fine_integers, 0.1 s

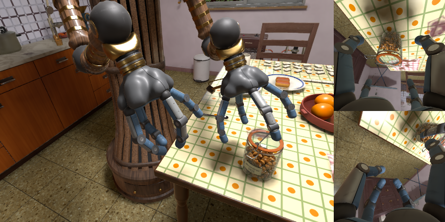R 725 162 212, 31 35 -89, 63 62 46, 40, tips 0 -30 179, 125 0 171, 0 30 179, -30 0 179. L 634 424 157, 44 29 -85, -89 7 -44, 184, tips 0 102 179, 102 0 179, 0 -102 179, -102 0 179. Camera 1063 155 517, -84 1 -55, 6 100 -7
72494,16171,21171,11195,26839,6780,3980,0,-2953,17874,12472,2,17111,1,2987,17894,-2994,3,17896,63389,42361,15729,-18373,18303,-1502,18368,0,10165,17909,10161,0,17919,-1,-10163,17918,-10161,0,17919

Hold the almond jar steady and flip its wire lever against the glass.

74426,18266,20868,10501,26697,7250,3962,0,-2964,17955,12481,2,17102,2,2956,17881,-2956,2,17881,64589,43173,12387,-18355,18295,-1526,16704,0,9365,17909,9061,0,17919,-1,-9063,17918,-9061,0,17919
